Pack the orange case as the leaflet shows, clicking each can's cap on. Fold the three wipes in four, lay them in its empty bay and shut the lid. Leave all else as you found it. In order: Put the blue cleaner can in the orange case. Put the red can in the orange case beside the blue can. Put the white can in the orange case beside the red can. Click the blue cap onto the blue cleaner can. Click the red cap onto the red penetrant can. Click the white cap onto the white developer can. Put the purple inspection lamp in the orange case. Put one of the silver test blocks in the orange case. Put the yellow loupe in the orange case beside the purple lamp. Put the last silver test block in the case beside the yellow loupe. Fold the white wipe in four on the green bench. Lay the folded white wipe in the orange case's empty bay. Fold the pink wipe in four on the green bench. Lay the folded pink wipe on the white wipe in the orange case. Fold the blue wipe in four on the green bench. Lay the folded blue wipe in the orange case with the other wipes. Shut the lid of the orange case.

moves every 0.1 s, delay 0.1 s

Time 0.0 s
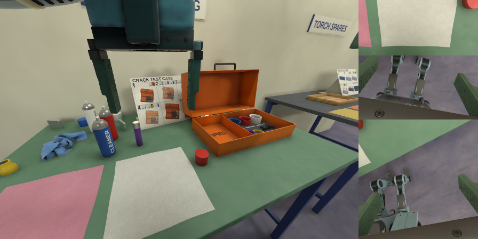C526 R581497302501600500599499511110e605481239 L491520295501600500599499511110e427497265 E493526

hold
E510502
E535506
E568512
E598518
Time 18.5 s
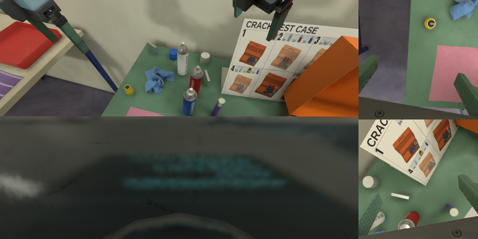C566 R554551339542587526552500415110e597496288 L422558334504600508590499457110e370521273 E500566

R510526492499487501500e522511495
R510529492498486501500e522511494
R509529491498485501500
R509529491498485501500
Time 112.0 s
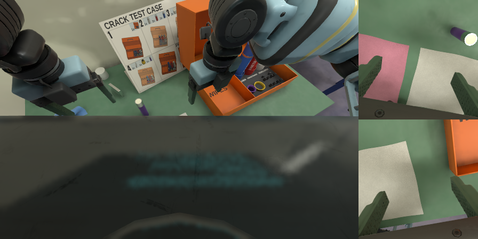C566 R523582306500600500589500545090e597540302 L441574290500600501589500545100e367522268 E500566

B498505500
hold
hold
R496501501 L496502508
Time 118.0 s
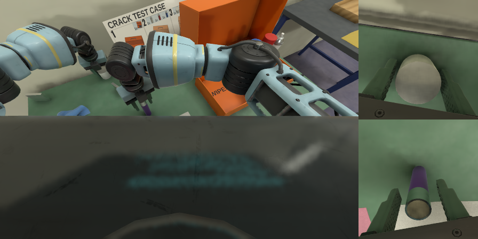C566 R466614317500600500582500557052e541554305 L398629376493598517592500538061e390551295 E500566

hold
L500500500500500500497
hold
L500500500500500500497
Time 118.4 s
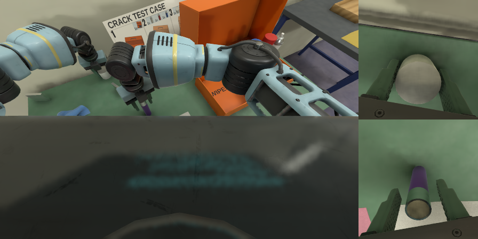C566 R466614317500600500582500557052e541554305 L398629376493598517592500538055e390551295 E500566

hold
L500500500500500500497
hold
hold
L500500500500500500497
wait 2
R500500500500500500494
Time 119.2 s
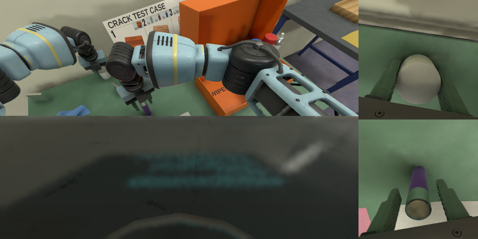C566 R466614317500600500582500557052e541554305 L398629376493598517592500538050e390551295 E500566

hold
R500500500500500500494
R500500500500500500494
R500500500500500500494
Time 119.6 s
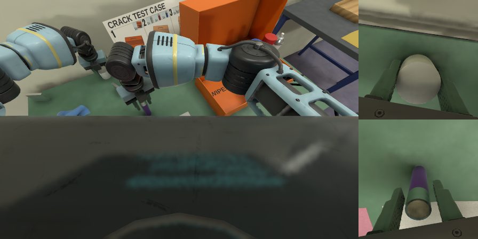C566 R466614317500600500582500557040e541554305 L398629376493598517592500538050e390551295 E500566

R500500500500500500494
R500500500500500500494
R500500500500500500494
R500500500500500500494
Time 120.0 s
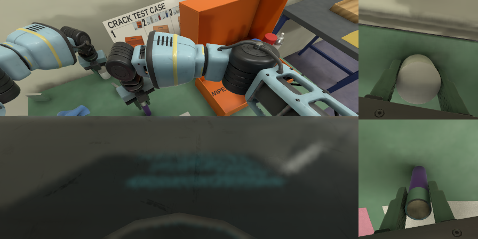C566 R466614317500600500582500557028e541554305 L398629376493598517592500538050e390551295 E500566

hold
R500501500500500500494
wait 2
R500495500 L501493500
R501489500500501500500 L501485499
R501482500 L501475498
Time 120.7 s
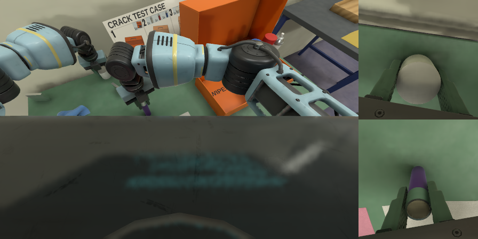C566 R466613316500600500582500557028e541554305 L398628376493598516592500538050e389550295 E500566

R502478499 L501469496
R507477499e506484504 L503466495499500500500
R513479499501501499500 L505467492e491480494
R523482498 L510469485e487479489
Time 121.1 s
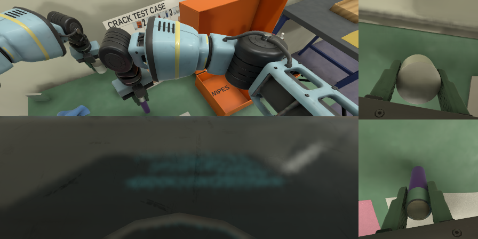C566 R468603316500600500583500556028e544547307 L399614374493598516592500538050e385542292 E500566

R531484497500502500500 L513470477
R536485496499503500500 L517470473
R539487495499503500500 L519471470
R540487496500502500500 L520470469
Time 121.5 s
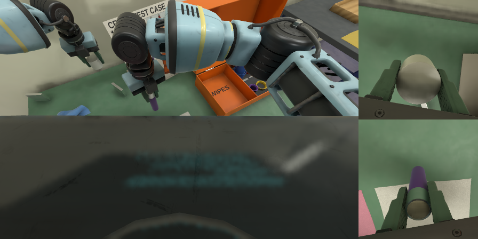C566 R479597315500600500584500554028e554545309 L404602366493598516592500538050e379536287 E500566

R539487496500502499500 L520471468
R539487495500502499500 L521472469
R539487496500503499500 L523474471
R539487496500503500500e538492495 L529479475
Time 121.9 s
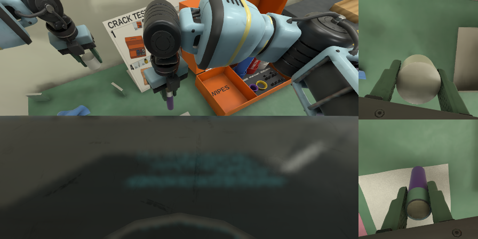C566 R496591313500600501586500551028e571544309 L413589353493598516592500538050e373531280 E500566

R539487496500502500500e538491493 L536485480e506489505
R540487496500502500500e537493490 L541491483499499500500e512489512
R540487496500503499500e537494488 L544493486500498500500e516491515
R539489497499503499500e536495486 L546494487e519492518
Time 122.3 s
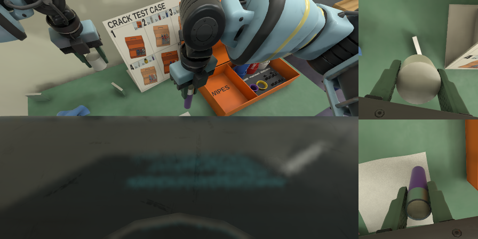C566 R515585310500600501588500547028e592540304 L430582342493598516592501539050e377525283 E500566

R539490499499503500500e536496484 L545495487500499499500e521492519
R540493501500504500500e537497482 L545495486
R540496503500504499500 L545495486499499500500
R540496505500505499500 L545493487500498500500
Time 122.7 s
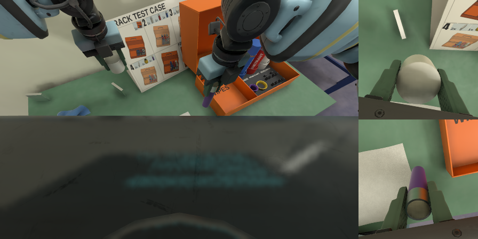C566 R532581309500600500591500542028e608539296 L449580336493598516591500541050e387522291 E500566

R541497506500505500500 L545494487
R541498506500505500500 L545495486500499500500
R541498506500505499500 L545495486500499500500e534489516
R541498506500505499500 L545494486
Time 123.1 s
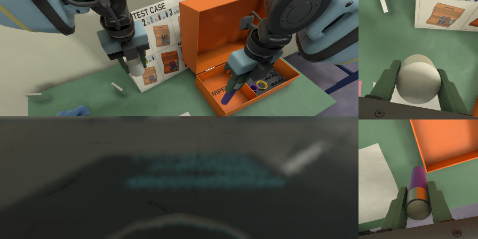C566 R550580311500600500593500536028e622539285 L469577330492598516590500543050e401518299 E500566

R541497506500506500500 L545494487500499499500
R540497506500506500500 L545495487500498499500
R539497506500505500500 L543495487
R532498504500504499500 L535495489
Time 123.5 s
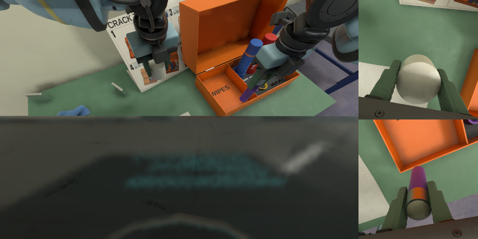C566 R568579313500600500596500528028e632540273 L488575324492598516589500545050e418515304 E500566

R523499503500503499500e510496484 L525496492500499500500
R511499502 L513499496
R503499501
hold
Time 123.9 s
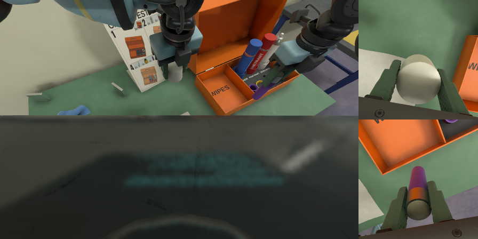C566 R576579315500600500597500525028e634539269 L497574321492598516589500546050e425514306 E500566

hold
L500499500
hold
hold
B501498500
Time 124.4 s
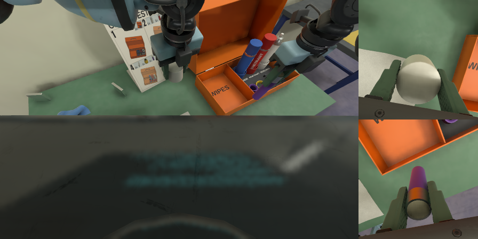C566 R576579314500600500597500525028e635539269 L497574321492598515589500546050e425515306 E500566

B503494500
B504490500
B506487500
B507484500
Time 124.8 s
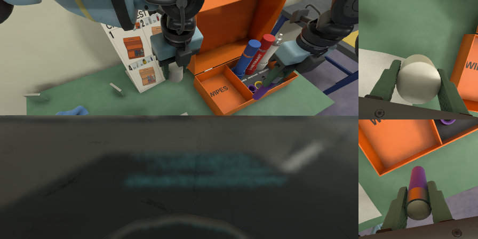C566 R576579314500600500597500525028e635539269 L497574321492598515589500546050e425515306 E500566

B509481500
B510479500
B511476500
B512473500
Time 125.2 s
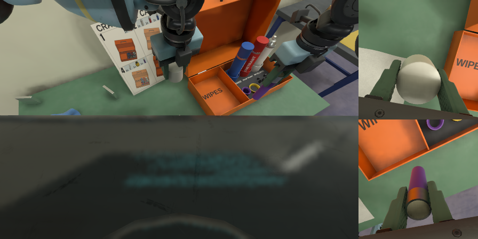C566 R576579314501600500597500525028e635539269 L497574321492598515589500546050e425515306 E500566

B513471501
B514469501
B515467500
B516465500
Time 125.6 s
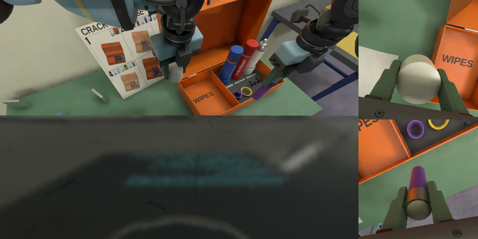C566 R576579314500600500597500525028e633539268 L497574321492598515589500546050e423515305 E500566

B516464500
B516463500
B517462500
B518461501
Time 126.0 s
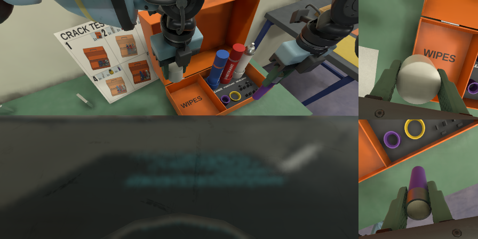C566 R576579314500600500597500525028e635539269 L497574321492598515589500546050e425515306 E500566

B518461501
B518461500
B518461500
B518461500
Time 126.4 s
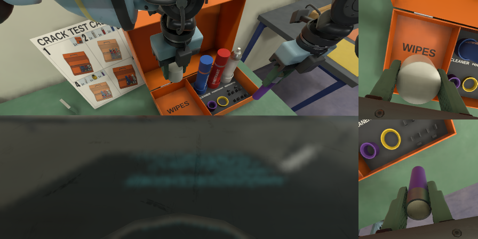C566 R576579314500600500597500525028e635539269 L497574321492598515589500546050e425515306 E500566

B517462500
B516462500
B516464500
B516465500
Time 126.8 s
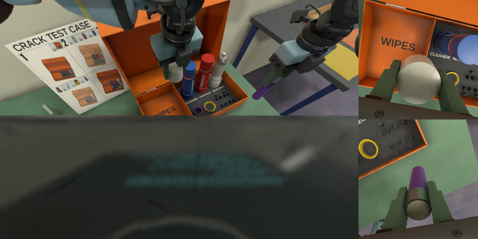C566 R576579314500600500597500525028e633539268 L497574321492598515589500546050e423515305 E500566

B515467500
B514469501
B513471501
B512473500
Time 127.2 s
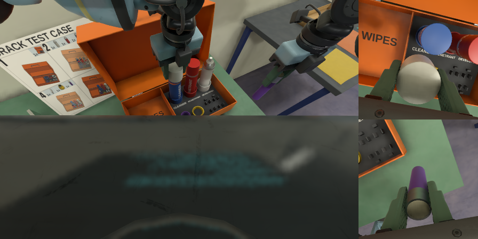C566 R576579314500600500597500525028e634539269 L497574321492598515589500546050e425515305 E500566

B511476500
B510479500
B509482500
B507484500
